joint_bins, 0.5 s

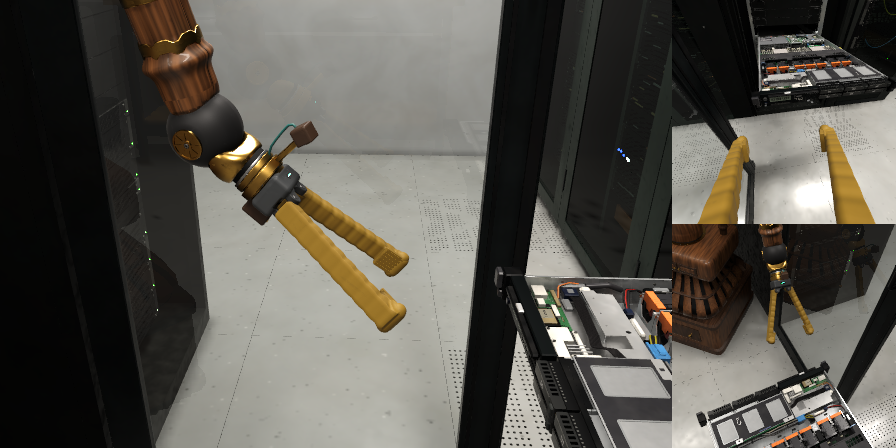R joints -66 35 130 38 -38 161, 477 721 761, 62 46 -64, 65 -75 9, 140. Camera 957 196 1190, -68 60 -43, 66 75 -1

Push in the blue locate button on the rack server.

done
